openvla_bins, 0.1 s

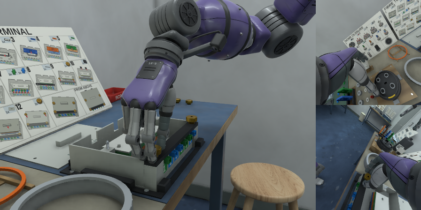R -6 67 437, 1 96 27, -47 24 -85, 28, tips 15 26 124, 24 69 126, 6 68 125, -10 41 65. L -212 -46 144, 1 97 25, 91 10 -41, 96, tips 15 12 123, 21 -106 124, 4 -106 125, -13 -107 122. Base. Camera 245, -1 -97 -25

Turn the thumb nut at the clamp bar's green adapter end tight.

128 128 128 126 89 119 73 128 128 128 128 128 128 128 128 128 128 128 128 128 128 128 128 128 128 255 128 128 128 128 128 128 128 128 128 128 128 128 128 128 128
